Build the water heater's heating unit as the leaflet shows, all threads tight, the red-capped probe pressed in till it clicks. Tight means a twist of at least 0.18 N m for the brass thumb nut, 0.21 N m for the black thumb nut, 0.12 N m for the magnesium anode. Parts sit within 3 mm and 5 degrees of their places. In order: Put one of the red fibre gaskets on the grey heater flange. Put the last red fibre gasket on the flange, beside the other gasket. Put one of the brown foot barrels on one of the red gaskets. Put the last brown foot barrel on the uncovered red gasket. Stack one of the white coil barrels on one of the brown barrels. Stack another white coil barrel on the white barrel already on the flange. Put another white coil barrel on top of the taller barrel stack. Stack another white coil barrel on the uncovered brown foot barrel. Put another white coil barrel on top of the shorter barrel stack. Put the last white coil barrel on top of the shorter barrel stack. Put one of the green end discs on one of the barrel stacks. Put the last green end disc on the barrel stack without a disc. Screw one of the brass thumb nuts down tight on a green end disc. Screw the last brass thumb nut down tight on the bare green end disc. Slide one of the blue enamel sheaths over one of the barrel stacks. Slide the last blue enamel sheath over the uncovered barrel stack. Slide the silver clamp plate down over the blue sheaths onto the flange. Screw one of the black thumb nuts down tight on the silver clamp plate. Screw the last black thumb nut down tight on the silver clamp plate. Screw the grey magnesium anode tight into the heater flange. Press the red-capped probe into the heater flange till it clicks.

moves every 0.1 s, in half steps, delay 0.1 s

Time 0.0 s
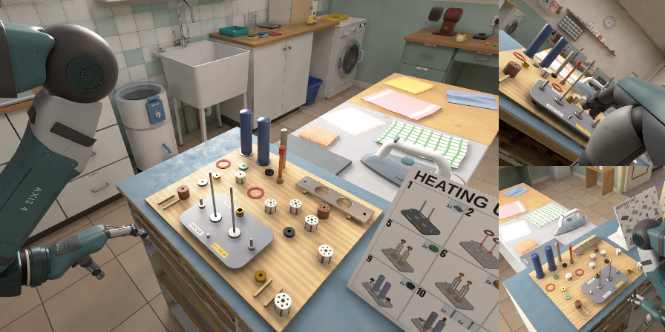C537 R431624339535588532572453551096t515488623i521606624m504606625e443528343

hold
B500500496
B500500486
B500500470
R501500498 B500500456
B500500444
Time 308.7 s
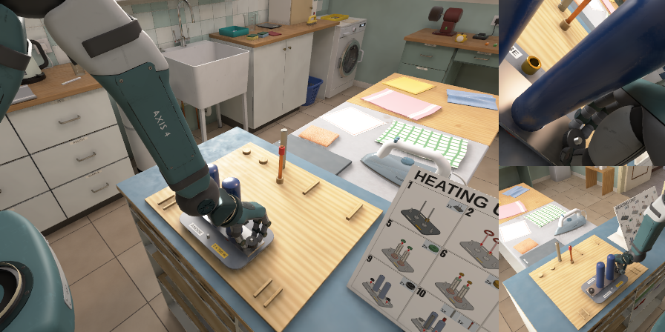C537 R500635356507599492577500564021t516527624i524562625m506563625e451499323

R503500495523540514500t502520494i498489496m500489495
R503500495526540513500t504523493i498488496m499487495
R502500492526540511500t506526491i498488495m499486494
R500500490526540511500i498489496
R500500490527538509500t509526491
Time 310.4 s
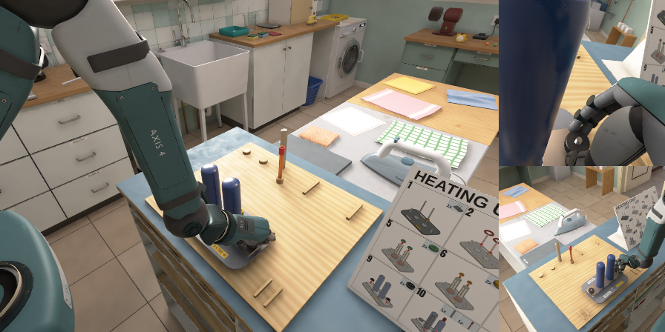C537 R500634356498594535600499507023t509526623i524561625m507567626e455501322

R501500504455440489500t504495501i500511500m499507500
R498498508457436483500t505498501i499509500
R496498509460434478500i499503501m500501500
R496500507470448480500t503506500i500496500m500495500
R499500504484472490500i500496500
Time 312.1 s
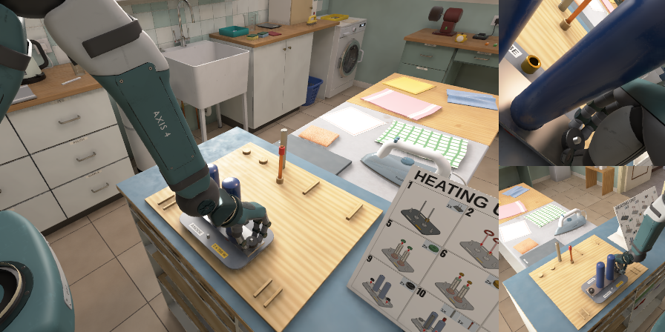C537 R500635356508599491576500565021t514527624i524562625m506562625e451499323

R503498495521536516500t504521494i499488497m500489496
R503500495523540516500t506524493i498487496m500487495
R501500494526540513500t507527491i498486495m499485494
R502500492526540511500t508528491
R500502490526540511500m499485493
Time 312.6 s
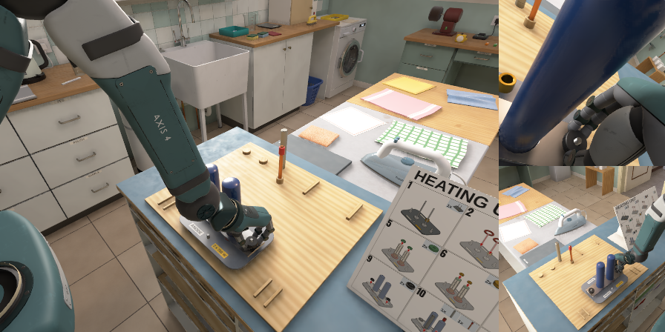C537 R500634356497599510593499538020t511527624i524560625m506563625e452499322

R500502490527538509500t509527491i497489496
R500502490528536505500
R499502489528534505500
R498502491522526503500t511527491m499483493
R500504494512514503500
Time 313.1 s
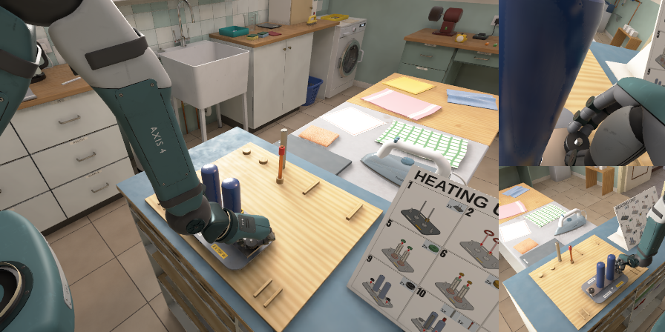C537 R500634355498594534600500507019t509527624i524558625m506565625e454500322

R501504494504506501500t514527491
hold
hold
R503502497t508514497i499495498m500491497
R502502499498498501500t499500500i500501500m500499500
R500502498482480500500t499498500i500502500m500502500
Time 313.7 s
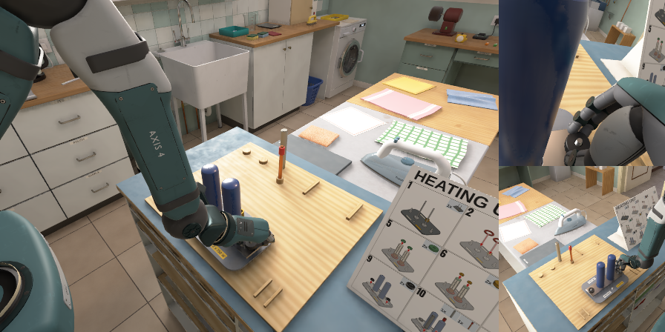C537 R500634355499593537600499504019t510527624i524558625m506564625e455501322

R498502500464460495500t500496500i500504500m499504500
R498502501457444489500t502493500i500512500m500508500
R499500506456438485500t504495500i500513500m500509500
R498498508457434481500t505499500i499511500m500508500
R496498509462438478500t505508500i500497500m500496500
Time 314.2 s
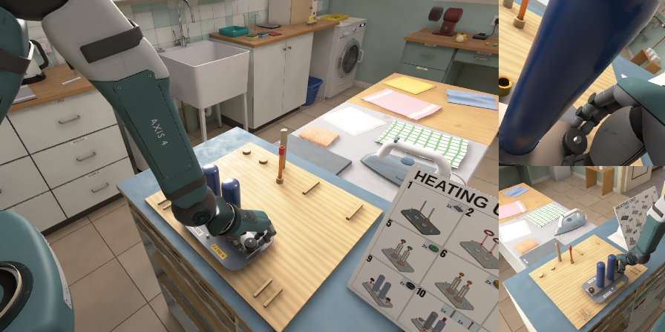C537 R499635354497600508592499540036t511520624i524569625m506572625e452499322

R497500505477460486500t503507500i500496500m500495500
R500500502491484494500i500496500
Rt500499500i500496500m500495500
R500500502t500499500i500496500m500495500
Ri500496500m500495500
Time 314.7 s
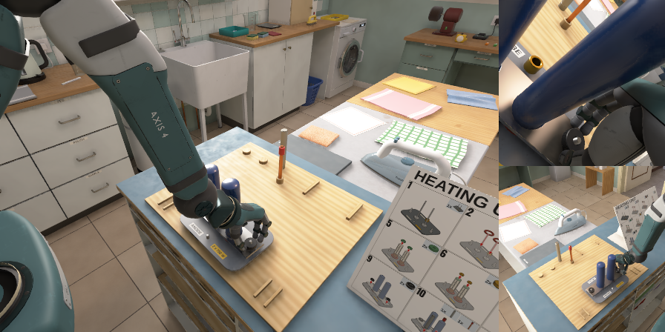C537 R499634355508599491575500566029t515524624i524568625m506569625e451498323

Ri500496500m500495500
Ri500496500m500495500
Ri500495500m500500499
Rt500502500i499500500m500499499
Rt501512498i499496499m500494498
Rt502521495i498492497m499489497
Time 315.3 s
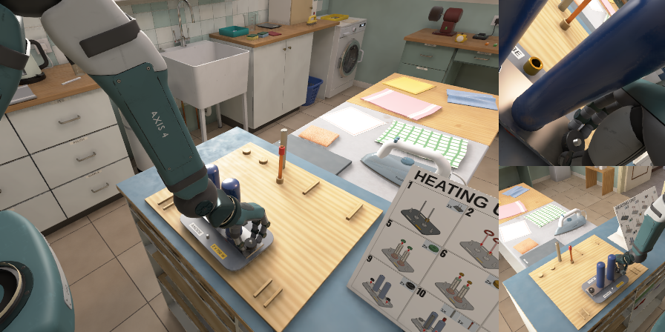C537 R499634355508599491576500565026t515523624i524562626m506564625e451498323

R500500500501504502500t502521494i499490497m499489496
R502500499509516506500t502521494i499489496m499488495
R503500497517532513500
R503500495523540514500i498490497
R503500495523540514500t504523493i498490497m500487495
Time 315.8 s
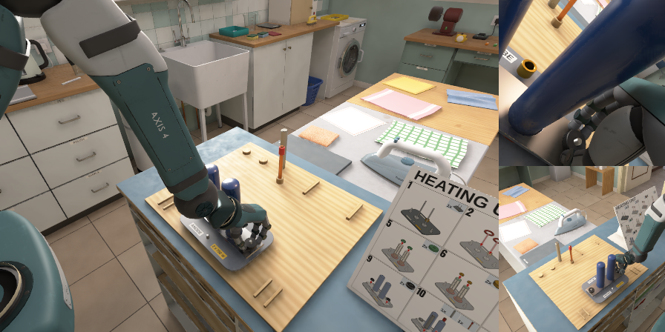C537 R499634355503600497583500556021t514525624i524561625m506562625e451499322

R502500492524540512500t505526491i498489496m500486494
R502500492526540511500t506528490i498488495m499484493
R500502492527538509500
R500502492527536507500t508527491
R499502489528534505500t510527491
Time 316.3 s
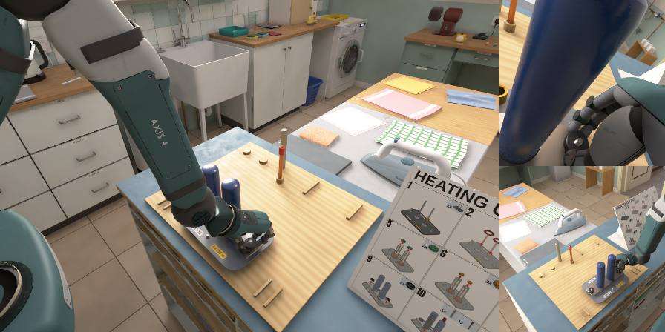C537 R499634355495598520597500524019t510527624i525558624m506564625e453499322

R499504489526532504500
R498504491516520504500t512527491i497491497m499482492
R500504494506508501500
hold
R500504494500502502500t514528490i498493497m499481491
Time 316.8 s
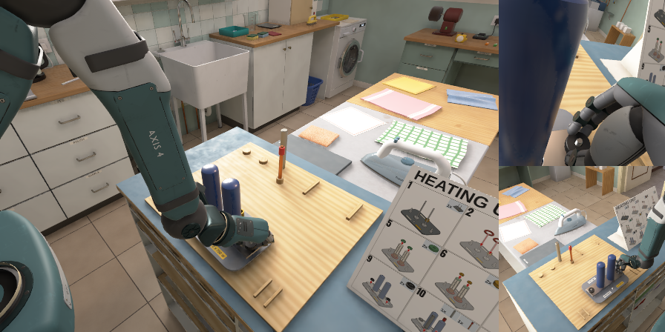C537 R499634355499593538600499504018t509527624i524556624m506564626e455501322

Rt511521494i499495498m499485494
Rt504507498i500498499m500495498
Rt500499500i500501500m500501500
Rt500497500i500503500m500503500
Rt500495500i500505500m499505500
Rt503491501i500515501m499509500
Rt504495501i500517501m500509500
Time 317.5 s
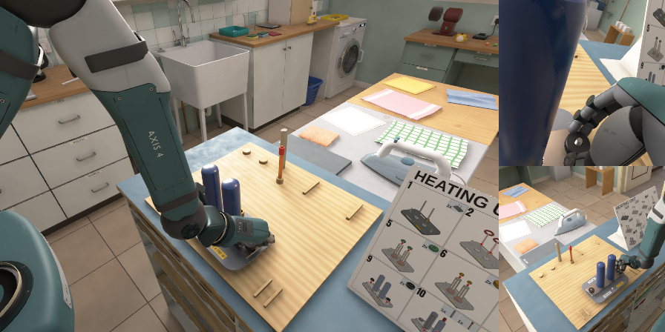C537 R499634355499593538600499503024t509524623i524560624m506568626e455501322

R500504498t504498501i499516501m500508500
Rt503501500i499504500m501501499
Rt502501500i500498500m500498500
Rt502501500m500497500
hold
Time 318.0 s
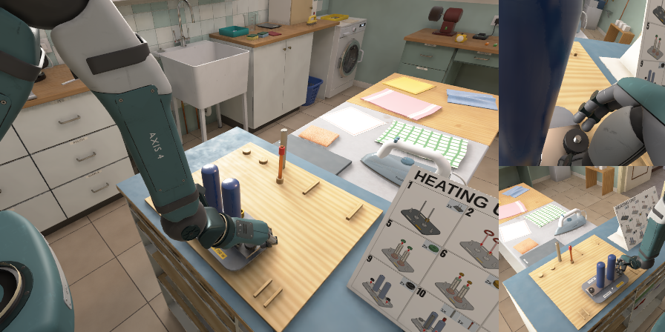C537 R499635354499593537600500503041t514520624i524576625m506575625e455501322

hold
hold
R500494500
R500486500e496488499
R500478500e500478500
R500470500e504470501
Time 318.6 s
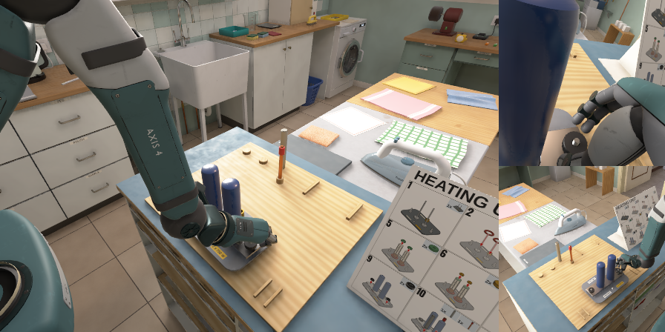C537 R499632354499593537600500503038t515520624i524574625m506574625e455500321

R500462500e502462500
R500452500e496454499
R500446500e491448496
R500450500e495452497
R500454500e498454500
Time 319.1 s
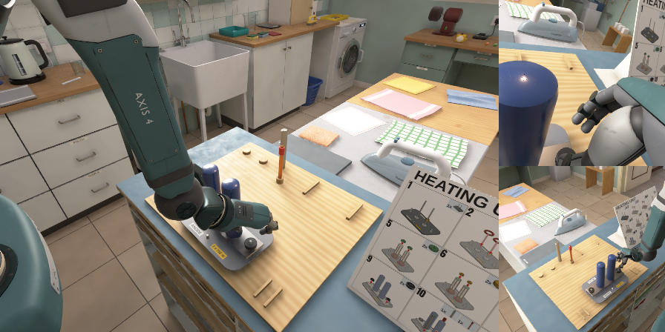C537 R499621354499593537600500503038t515520624i524574625m506574625e454489321

R500458500e500456500
R500458500e498458500
R498460500e500460500
R500460500e502460500
R500458500e502458500
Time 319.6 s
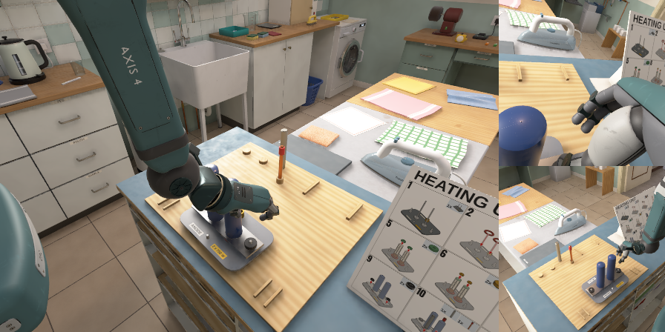C537 R499609354499593537600500503038t515520624i524574625m506574625e453477320

R500456500e500456500
R500458500e500458500
R500460500e502460500
R500458500e500458500
R500458500e500458500
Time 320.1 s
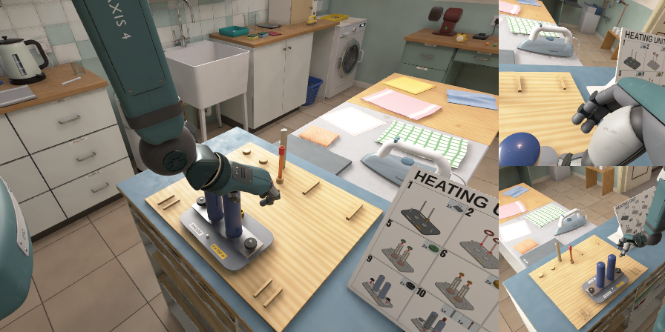C537 R499598354499593537600500503038t515520624i524574625m506574625e453466321

R500460500e502460500
R500460500e502460500
R500458500e500458500
R500458500e500458500
R500458500e500458500
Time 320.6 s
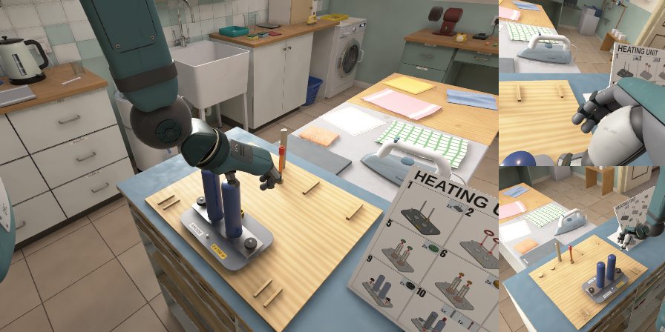C537 R499587354499593537600500503038t515520624i524574625m506574625e454455321

R500458500e500458500
R500458500e500458500
R500458500e500458500
R500460500e502460500
R500460500e502460500
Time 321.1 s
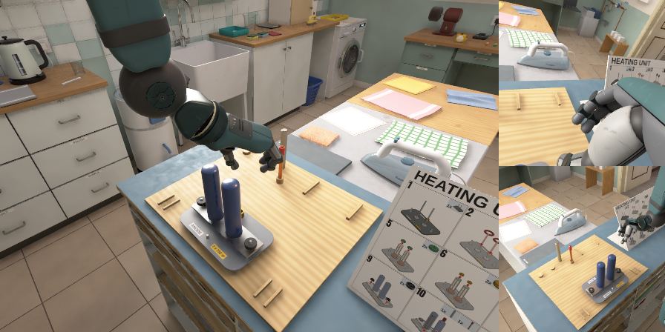C537 R499576354499593537600500503038t515520624i524574625m506574625e453444321

R500464500e505462503
R500470500e511468505
R500480500e507478504
hold
hold
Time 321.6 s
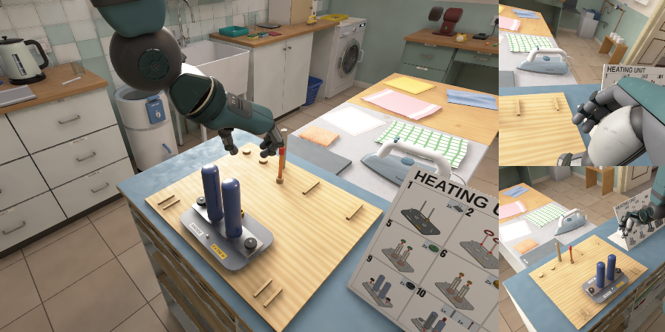C537 R499569354499593537600500503038t515520624i524574625m506574625e455435321

R510508525497490497500t500502500i500498500m500498500
R523520555493480494500t500504499i500499500
R532530578492474492500t501513497i499494499m500494498
R535534589490472491500t500504499i500498500m500498499
R534536593490470489500t501511498i499494499m500494498
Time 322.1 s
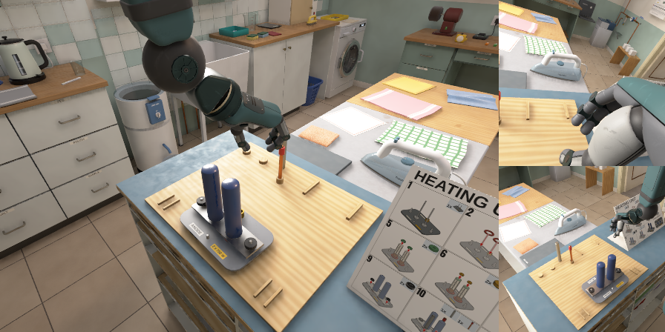C537 R504574366498595532598496517027t516528623i524570625m506569624e458440327

R532536593491470487500t499494502i500501501m500502501
R532536595491470485500
R530536596491472485500
R525534599493474486500
R520532600493474486500
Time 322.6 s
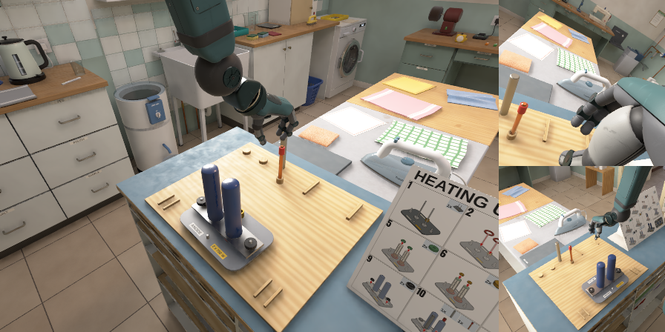C537 R513584390501597523589488543032t515524625i523570626m506571625e462453340

R518532599495474486500
R518532599496476484500
R518532599496476484500
R519532597498478485500
R519532597498480485500
